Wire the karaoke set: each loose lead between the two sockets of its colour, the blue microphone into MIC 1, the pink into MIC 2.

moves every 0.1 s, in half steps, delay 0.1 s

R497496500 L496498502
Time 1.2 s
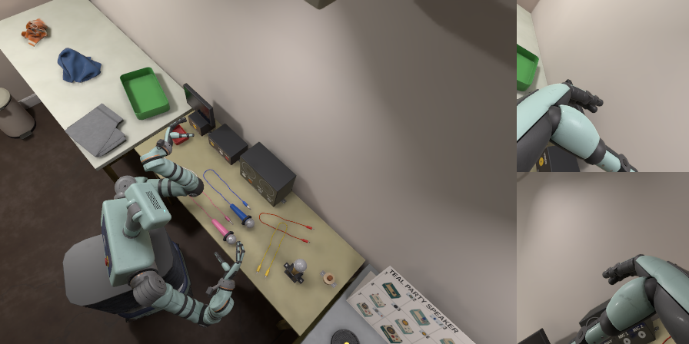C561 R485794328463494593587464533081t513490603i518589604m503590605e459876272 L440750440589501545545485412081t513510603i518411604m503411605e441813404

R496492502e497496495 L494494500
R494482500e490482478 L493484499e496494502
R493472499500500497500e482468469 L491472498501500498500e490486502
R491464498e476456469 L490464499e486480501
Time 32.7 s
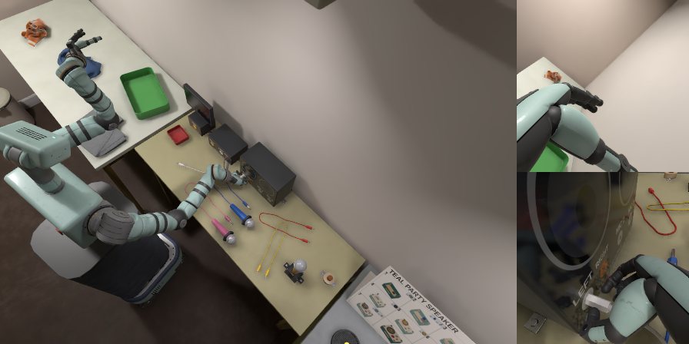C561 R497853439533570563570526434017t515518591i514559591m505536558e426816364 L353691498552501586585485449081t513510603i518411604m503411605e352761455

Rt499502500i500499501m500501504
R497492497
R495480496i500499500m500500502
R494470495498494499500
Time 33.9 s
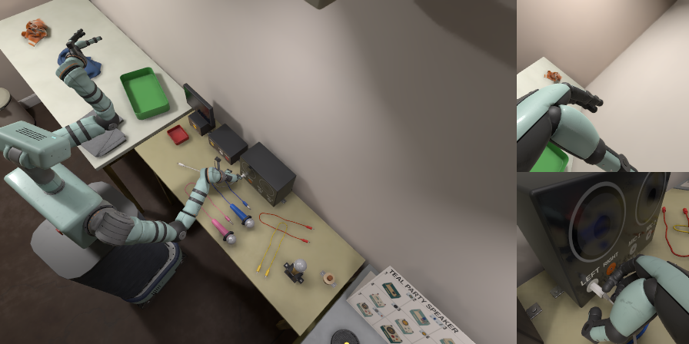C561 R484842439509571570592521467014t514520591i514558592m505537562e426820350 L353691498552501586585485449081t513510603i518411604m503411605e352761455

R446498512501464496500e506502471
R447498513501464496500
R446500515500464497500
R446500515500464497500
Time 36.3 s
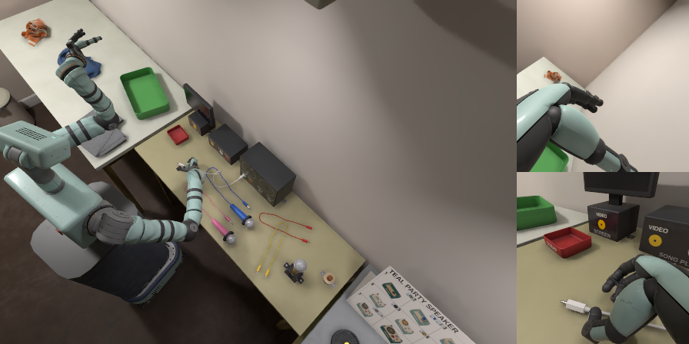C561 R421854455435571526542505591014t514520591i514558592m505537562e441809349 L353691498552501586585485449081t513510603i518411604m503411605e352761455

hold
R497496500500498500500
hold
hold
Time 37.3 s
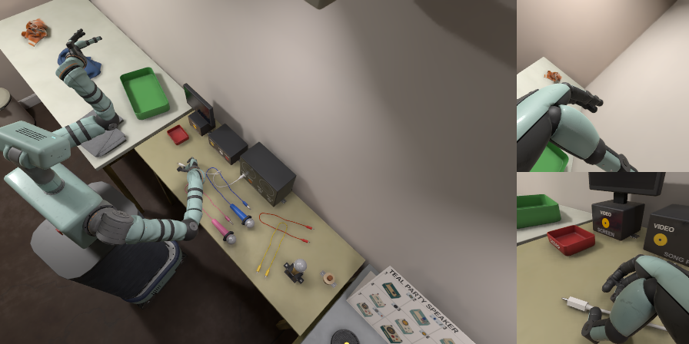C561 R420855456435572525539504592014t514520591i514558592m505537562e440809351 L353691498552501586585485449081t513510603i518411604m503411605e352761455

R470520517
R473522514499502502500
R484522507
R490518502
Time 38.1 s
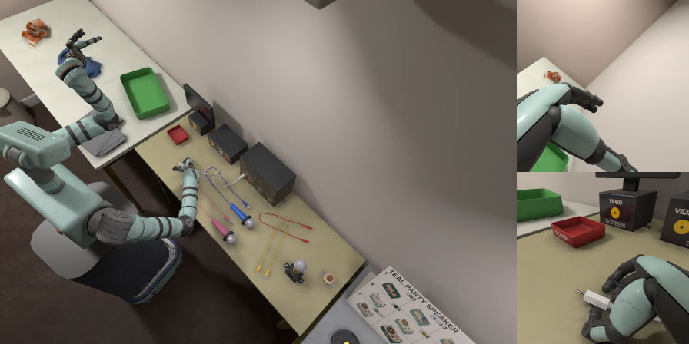C561 R413863460434571526541505591014t514520591i515557591m505537562e434813356 L353690498552501586585485449081t513510603i518411604m503411605e352761455

Rt500502500i499498501
Rt501505499i500496501
hold
R495502496t500504500i500496501
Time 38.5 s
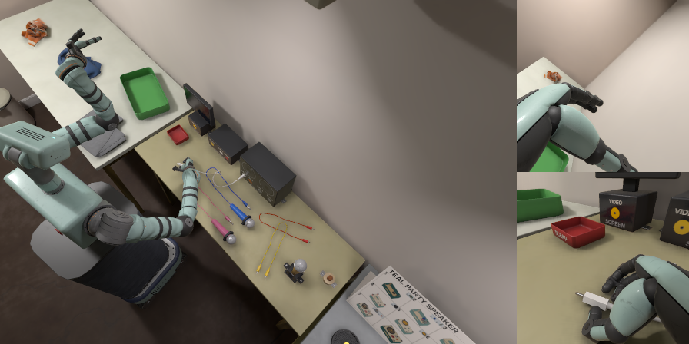C561 R414863460435571526541505591010t514523591i515555591m505537562e434813356 L353691498552501586585485449081t513510603i518411604m503411605e352761455

Ri500496501
Rt500502500i500496501
Rt500497500i500496501
Ri500495500
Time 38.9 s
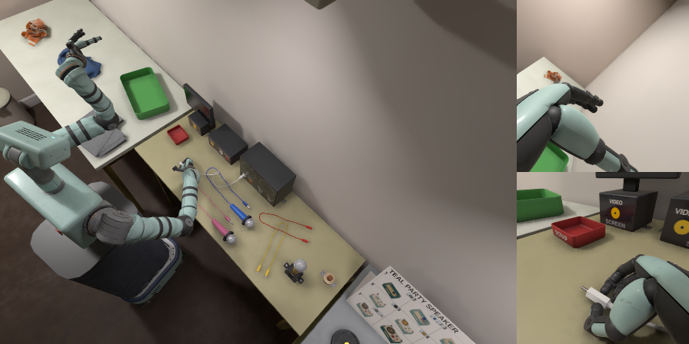C561 R413863460435571526541505591006t515526591i515552591m505536562e434813356 L353691498552501586585485449081t513510603i518411604m503411605e352761455

Rt500501499i500499499
Rt501506498i501497498m500500498
Rt501510496i501495497m500500497
Ri501493497
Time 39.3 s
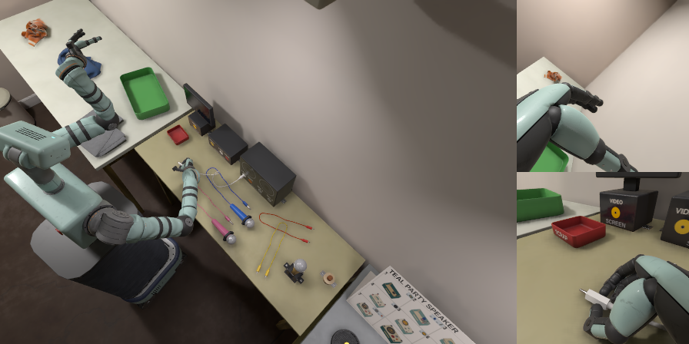C561 R413863460435571526541505591005t515525590i516549590m505537562e434813356 L353691498552501586585485449081t513510603i518411604m503411605e352761455

Rt500508497m500500497
hold
Rm500500497
hold
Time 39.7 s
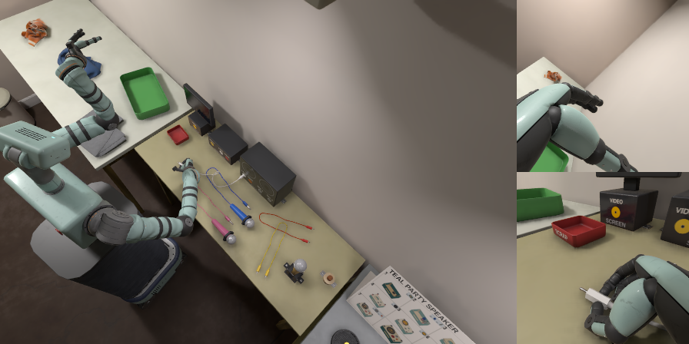C561 R413863460435571526541505591004t515526590i516548590m505537559e434813356 L353691498552501586585485449081t513510603i518411604m503411605e352761455

Rm500500498
Rt501509496i502492497m500500498
R498490499t501514493i502489494m500500498
R498478499500502500500i502488493m500500498
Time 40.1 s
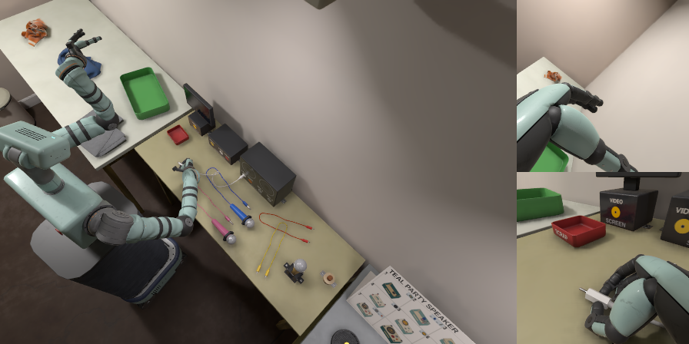C561 R413863460435571526541505591003t515527590i516548590m505538556e434813356 L353691498552501586585485449081t513510603i518411604m503411605e352761455

R498470499497508500500i501489494m500500498
R497470497496516502500t502509496i500493496m500500498
R497470497495522503500t502507498i500494498
R500468497492526504500
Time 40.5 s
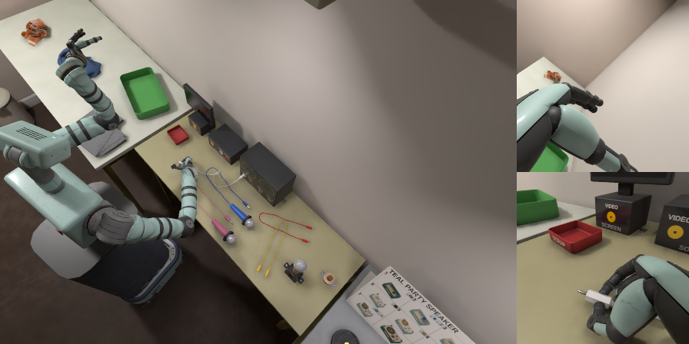C561 R413857460436571529549508587002t513528590i516547591m505538553e434814353 L353691498552501586585485449081t513510603i518411604m503411605e352761455

R504470498490530505500
R511472499490532505500t502508496i501493496
R517474501490532505500
R523480501492534506500
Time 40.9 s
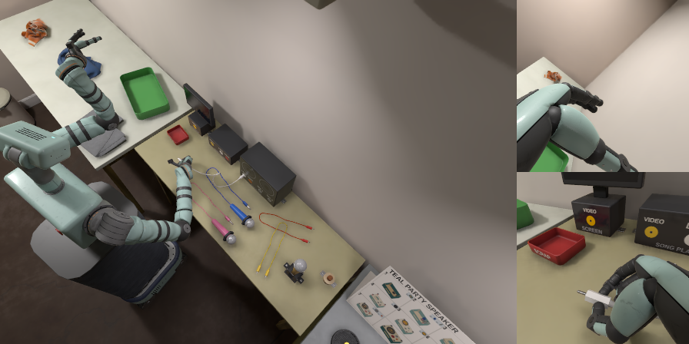C561 R415852460441571537565515575002t513528590i515547591m505537553e431817352 L353691498552501586585485449081t513510603i518411604m503411605e352761455

R527482502494534508500
R528486500492534509500t502509496i502492496
R528488500492534509500t502508497i501493497
R530490502494534508500t502509496i502492496e488504514
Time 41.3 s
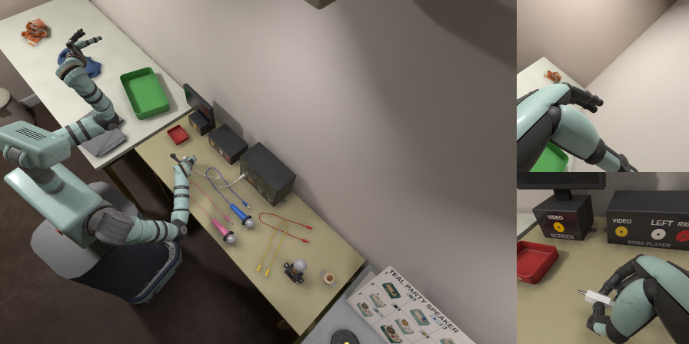C561 R422848461448570548582525552002t513528590i516547591m505537553e425820353 L353691498552501586585485449081t513510603i518411604m503411605e352761455

R531492503494534508500t502508496i501493496
R531492503495532509500t502507497i501494497
R530494502495532509500i500493496
R531496500495534509500i500494497
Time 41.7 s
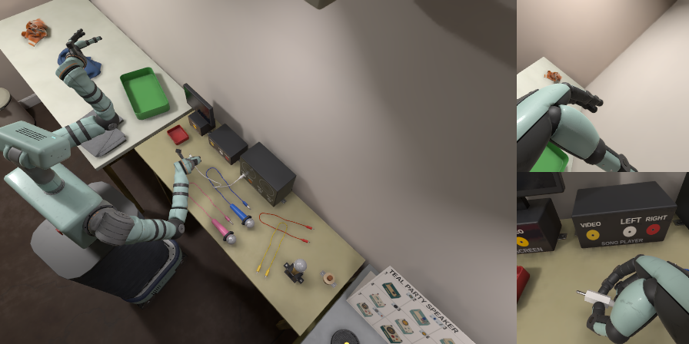C561 R430847462457569558590533528002t513528590i516547591m505537553e422821356 L353691498552501586585485449081t513510603i518411604m503411605e352761455

R531498500497534510500t502509496i501493496
R530498502497534510500t502508496
R531500503497534510500t502507497i501494497
R531500503499534510500t502509496i502493496e502490520
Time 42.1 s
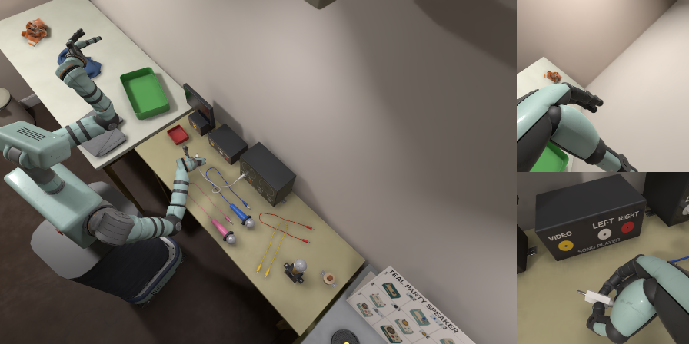C561 R438847463467568566591541503002t514528590i515547591m505537553e418821361 L353691498552501586585485449081t513510603i518411604m503411605e352761455

R530500502499534510500t502508497i501494497e514486517
R531500500499532510500t502507497e507488519
R531502503501532511500
R530504502502534510500
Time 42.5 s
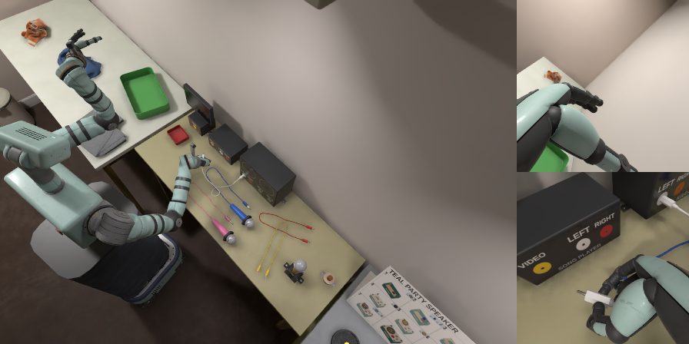C561 R446848464479566572585549480002t514528590i515547591m505537553e419819365 L353691498552501586585485449081t513510603i518411604m503411605e352761455

R529508503502534510500t502509496i502493496
R527510505504532511500t502510495i502491495
R526510506505532510500t502509496i501493496
R524510509504532508500t502507497i500494497
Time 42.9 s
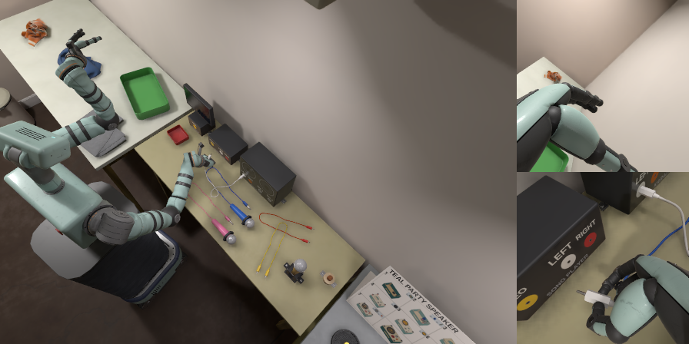C561 R453851465492563578573556461002t514528590i517547591m505537553e417818370 L353691498552501586585485449081t513510603i518411604m503411605e352761455

R519510511504530508500
R515508513505526507500t502509496i501493496
R511506512505522504500t502507497i501494497
R508504509503518503500
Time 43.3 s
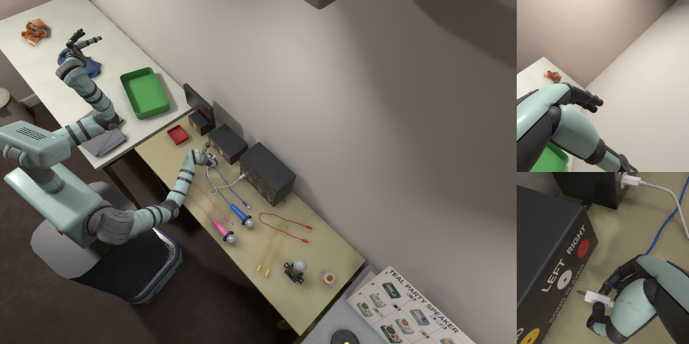C561 R458853468504560580561562450002t514528590i516547591m505537553e416815375 L353691498552501586585485449081t513510603i518411604m503411605e352761455

R507504504503512503500
R505502504503508503500
hold
R498496499500502500500
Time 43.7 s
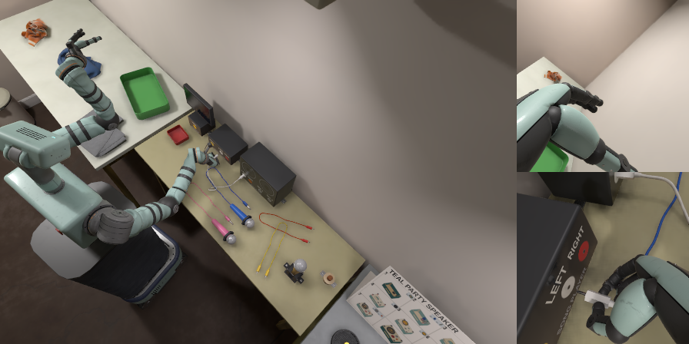C561 R460855470511559580554564445002t514528590i516547591m505537553e415813378 L353691498552501586585485449081t513510603i518411604m503411605e352761455

hold
hold
R503494503499502502500
R506494505
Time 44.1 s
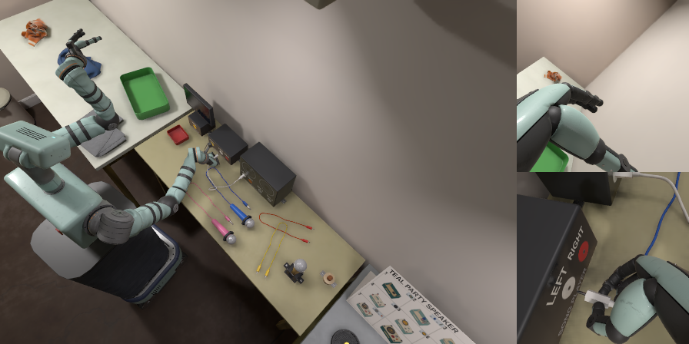C561 R460855470512559580553564445002t514528590i516547591m505537553e415813379 L353691498552501586585485449081t513510603i518411604m503411605e352761455

R506496505499502502500
R503496503
R503494503
R503496503
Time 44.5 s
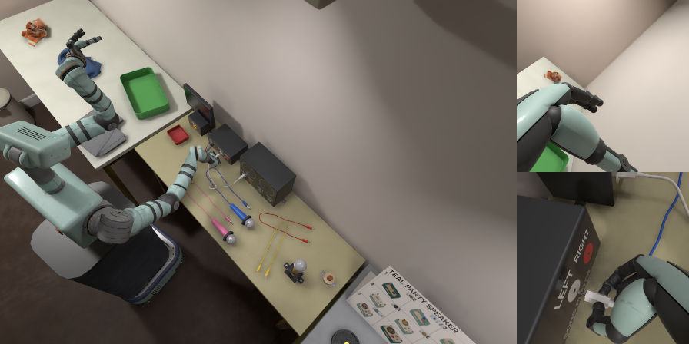C561 R461855471512560579552564443002t514528590i516547591m505537553e416810381 L353691498552501586585485449081t513510603i518411604m503411605e352761455

R503498503
R503496503
R503496503
R503496503
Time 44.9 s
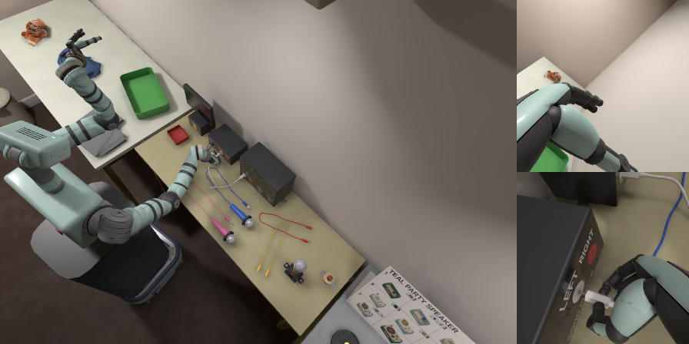C561 R462855472513560579552564443002t514528590i516547591m505537553e417809382 L353691498552501586585485449081t513510603i518411604m503411605e352761455

Rt502508496
Rt502509496i501492496
Rt502511495i501491495
Rt503512494i502489493
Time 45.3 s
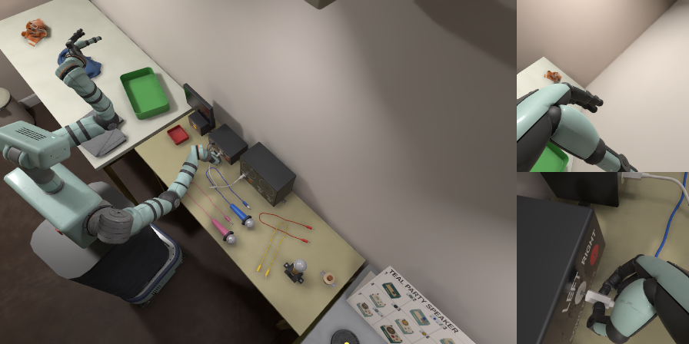C561 R463855472513560579552564444002t513528590i515547591m505537553e417808383 L353691498552501586585485449081t513510603i518411604m503411605e352761455

R500496500t503516492i503486491
R503496503t504520488i504483487
R506496505i504482487
R506496505t504521488i504481487
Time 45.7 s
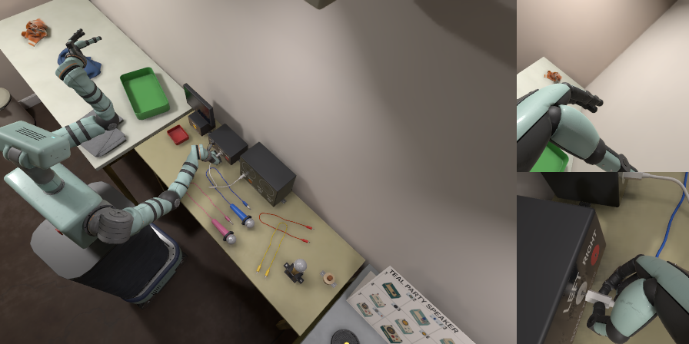C561 R463855473513560579552564444002t513528590i516547591m505537553e417808383 L353691498552501586585485449081t513510603i518411604m503411605e352761455

R505496507
R506494508
R508494509
R508496509
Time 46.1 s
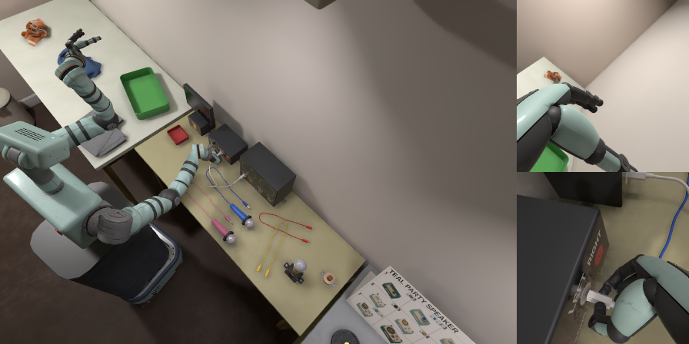C561 R464854474513560579552564443001t512529590i515548592m505537553e418806385 L353690498552501586585485449081t513510603i518411604m503411605e352761455

R508494509
R508494509
R509494511
R509494511
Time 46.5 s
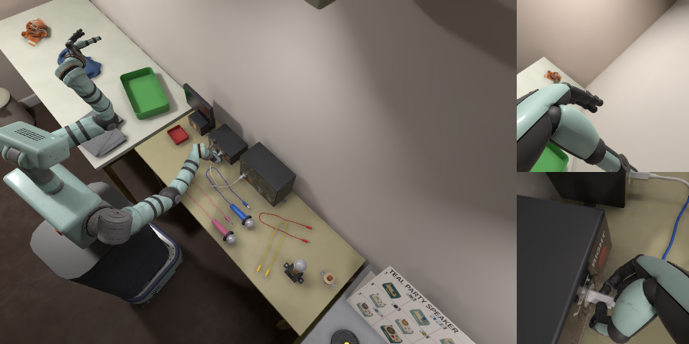C561 R465854474513560579551564443001t511530590i515548592m505537553e419804386 L353690498552501586585485449081t513510603i518411604m503411605e352761455

hold
hold
R502494504
R497496497
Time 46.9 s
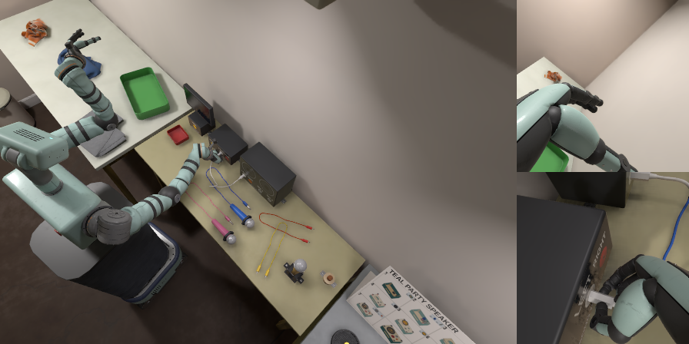C561 R465854475513560579551564443001t511530589i515548592m505537553e419803387 L352690498552501586585485449081t513510603i518411604m503411605e352761455

R494496495
R492496494
hold
Rt504518488i504482487
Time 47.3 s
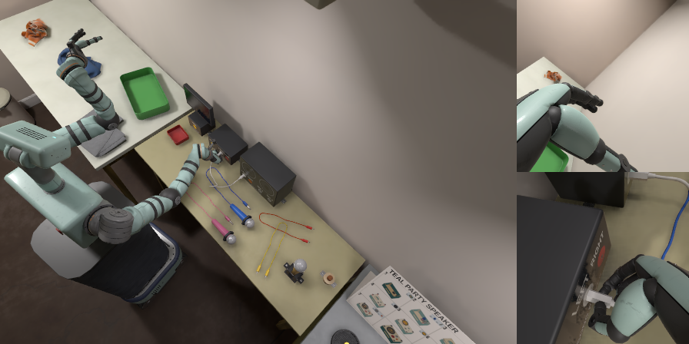C561 R464855474513560579551564443001t513529590i515548592m505537553e418806385 L353691499552501586585485449081t513510603i518411604m503411605e352761455

hold
Rt504520487i504481486
Rt503516491i503485490
R500496500t501506497i501494497
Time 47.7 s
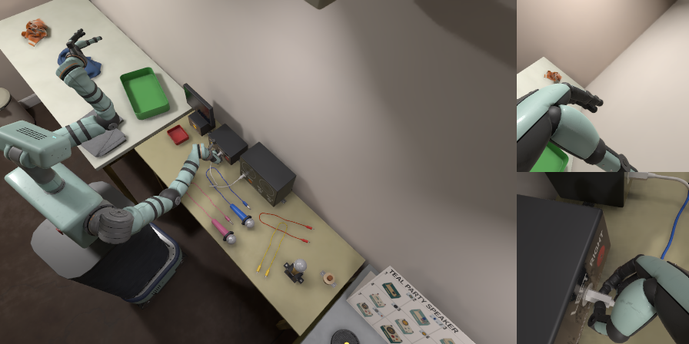C561 R464855474512560579552564443001t513529590i516548592m505537553e418806385 L353691498552501586585485449081t513510603i518411604m503411605e352761455

R502494501t500499500i499500500
R502494501t500498500i500501500
R502492501t500498500i500501500
R500490500t500498500i500502500
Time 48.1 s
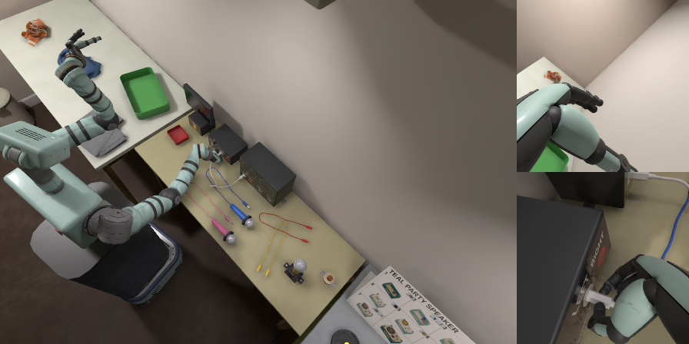C561 R465854474512560579552564443004t512527590i515550592m505537553e418806385 L353690498552501586585485449081t513510603i518411604m503411605e352761455

R498486499t500495500i499506499m500500501
R497488497t501493501i499509499m500499505
Rt501495500i499508498m500498506
Ri500504499m500499506
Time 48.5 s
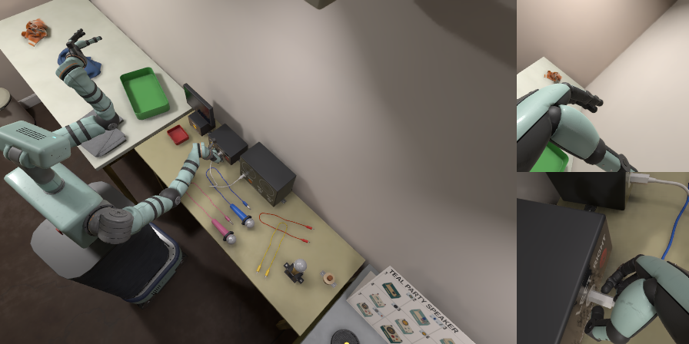C561 R465853474512560579552564444012t513522591i514557592m505537556e418806385 L353691498552501586585485449081t513510603i518411604m503411605e352761455

Rt501500500i500500501m500500505
Rt501500500i500498501
R497486497
R494472495498500499500
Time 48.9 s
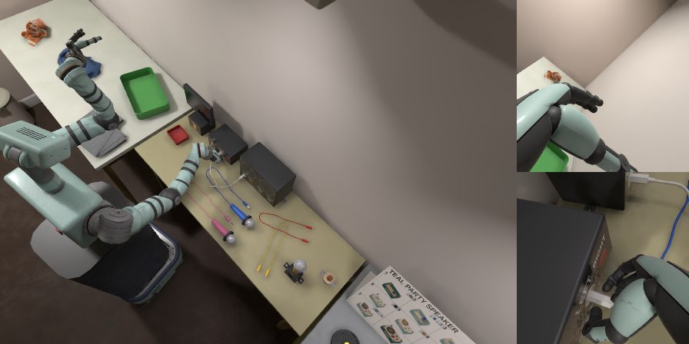C561 R465852474513560579552564443014t514521591i514558592m505536561e418806385 L353691498552501586585485449081t513510603i518411604m503411605e352761455

R491460489497496497500
R489448485495494493500m500500501
R494436474493492489500
R499430457492488485500e502522473
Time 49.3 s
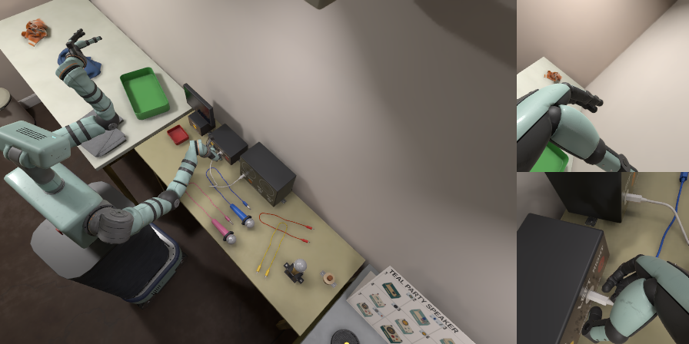C561 R463841471512562578557560444013t514521590i514558592m505536562e416810382 L353691498552501586585485449081t513510603i518411604m503411605e352761455

R505424444490486484500e506522468
R512420437490486484500e505520470
R514418434491486482500e506518471
R514420434491484479500e510514472
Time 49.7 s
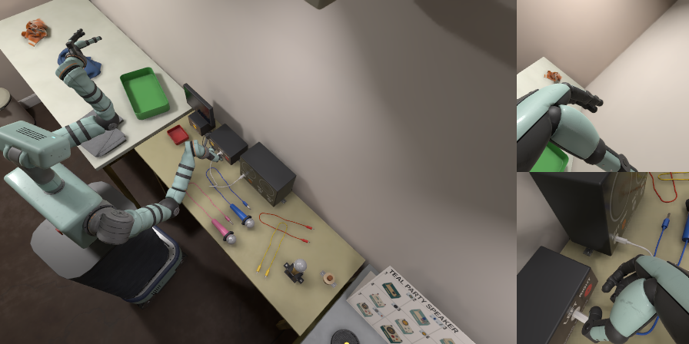C561 R465824457512566575570548447013t514521590i514558592m505536563e417815374 L353691498552501586585485449081t513510603i518411604m503411605e352761455

R513420432491484479500e512510473
R514422431493486481500e515506476
R516422432493486481500e518504479
R514424434493484481500e521500481
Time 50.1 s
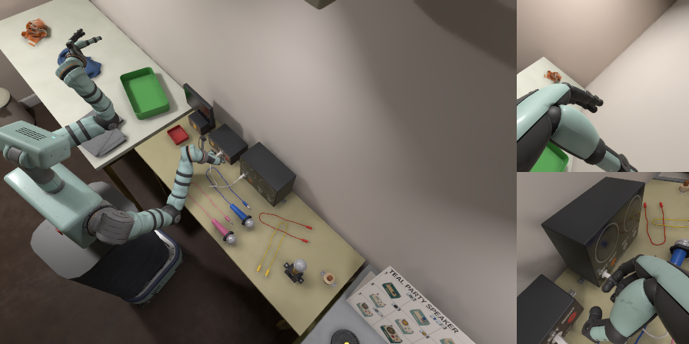C561 R468808442513568572582533453013t514521590i514558592m505536563e419817369 L353691498552501586585485449081t513510603i518411604m503411605e352761455

R513430441494486482500e521498484
R511436447496488483500e520496486
R510446454496488486500
R507456464498490490500
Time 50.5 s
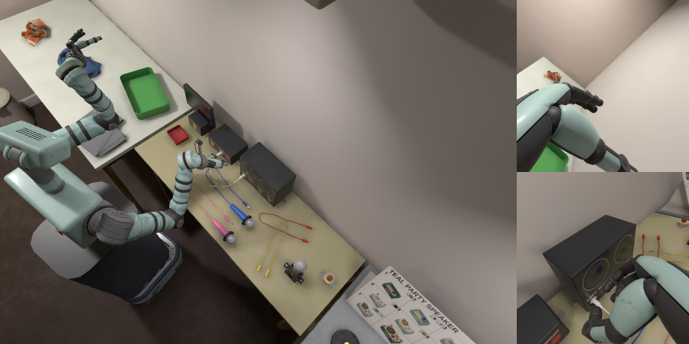C561 R471795431515569571589522460013t514521590i514558592m505536563e422817366 L353691498552501586585485449081t513510603i518411604m503411605e352761455

R503468474499494492500
R501478483500496494500
R501486490
hold
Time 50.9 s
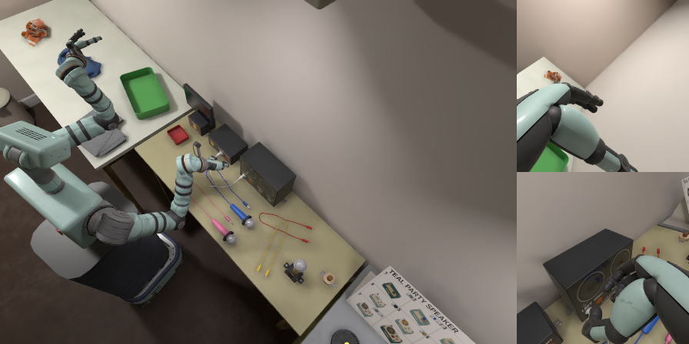C561 R472790426515568571592517465013t514521590i514558592m505536563e424817364 L353691498552501586585485449081t513510603i518411604m503411605e352761455

hold
hold
B500498499
B501494497
B502487495
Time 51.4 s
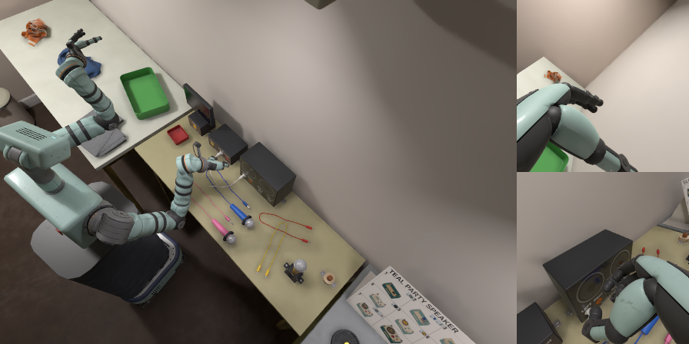C561 R473789426515569571592517464013t514521590i514558592m505536563e425816364 L353691498552501586585485449081t513510603i518411604m503411605e353761454

B503479492
R507500495500500500500 B504472489
B505465487
B506459485
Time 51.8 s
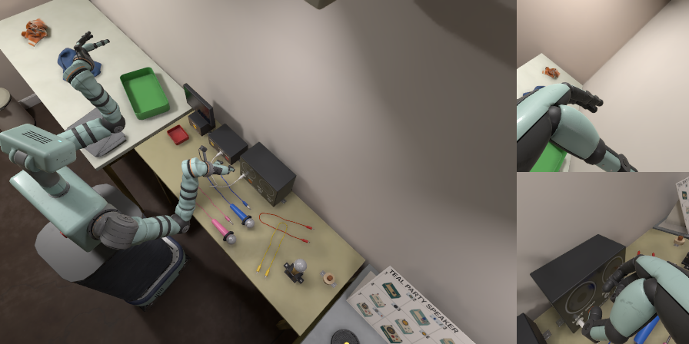C561 R481789419517569571591517462013t514521590i514558592m505536563e432816358 L363691494554501584583484447081t513510603i518411604m503411605e363761450

B507454482
B507449479
B507444478
B508440477
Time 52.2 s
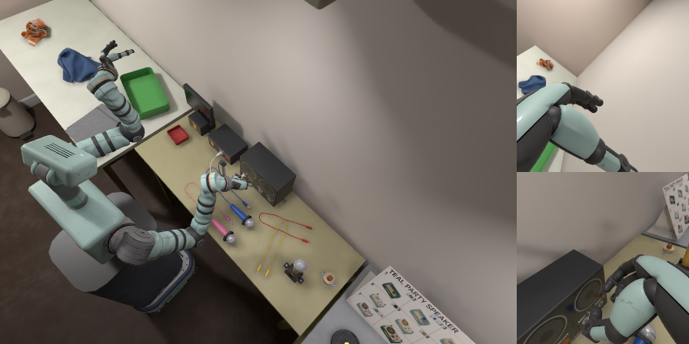C561 R502789401521569570589517457013t514521590i514558592m505536563e450816343 L389691482558501581580484442081t513510603i518411604m503411605e385761438

B509437475
B509434474
B509432473
B509430473
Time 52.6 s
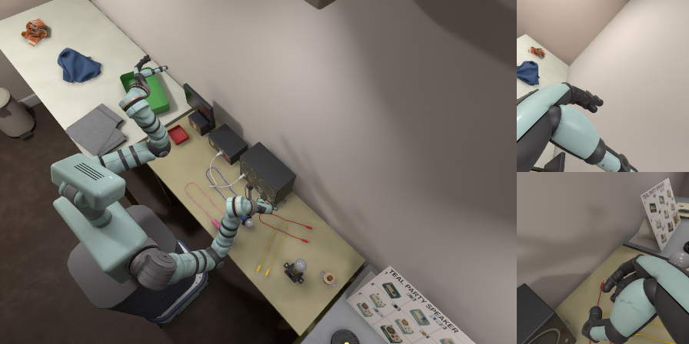C561 R533789370526569568585517450013t514521590i514558592m505536563e479816314 L427691461565501576575485436081t513510603i518411604m503411605e424761415

B509430472
B509431473
B509432473
B509433474
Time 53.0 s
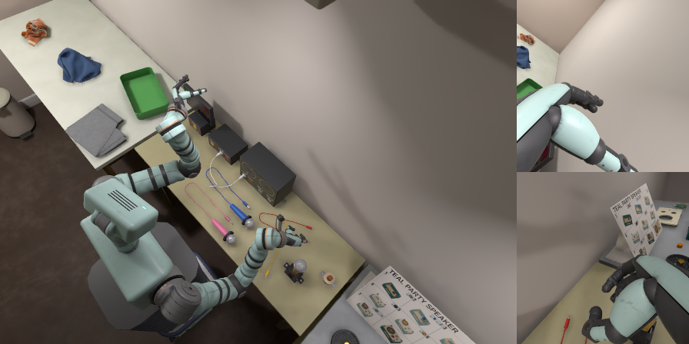C561 R557790341531569566581517443013t514521590i514558592m505536563e496816293 L459691439571501571570485430081t513510603i518411604m503411605e448761397

B508436475
B508439476
B508443477
B507448480
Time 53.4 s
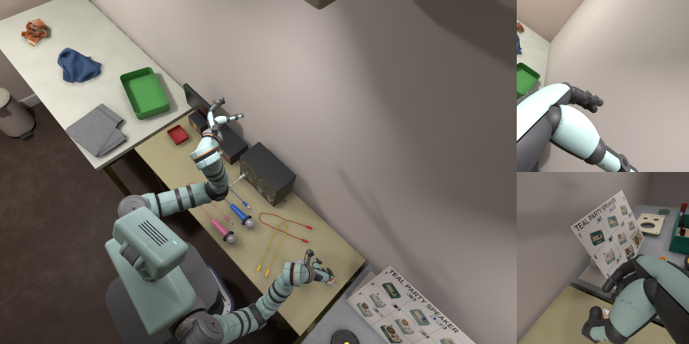C561 R580790308536569563576517437013t514521590i514558592m505536563e515816266 L490691414576501565564485425081t513510603i518411604m503411605e475761374

B506453482
B506458483
B505464486
R496496502 B504471489
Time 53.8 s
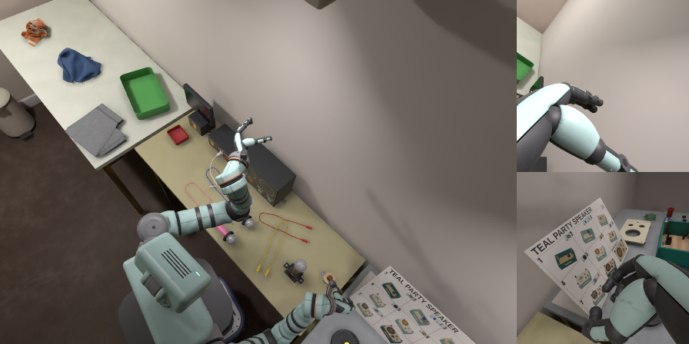C561 R596790283540569561572517433013t514521590i514558592m505536563e528816245 L512690394580501560560485421081t513510603i518411604m503411605e495761355

B503478491
B502485494
B501492497
hold
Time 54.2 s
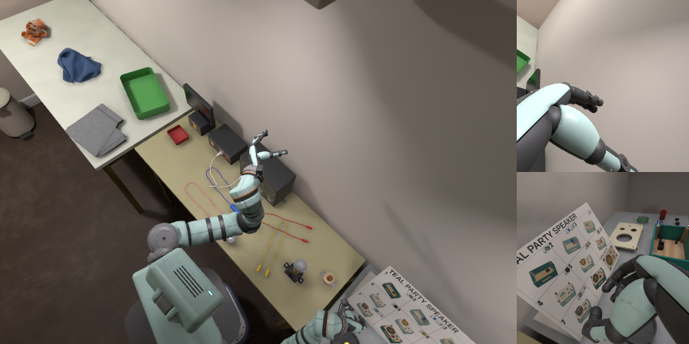C561 R603790271542569560570517431013t514521590i514558592m505536563e534816234 L522690384581501558558485420081t513510603i518411604m503411605e504761346

hold
hold
hold
hold
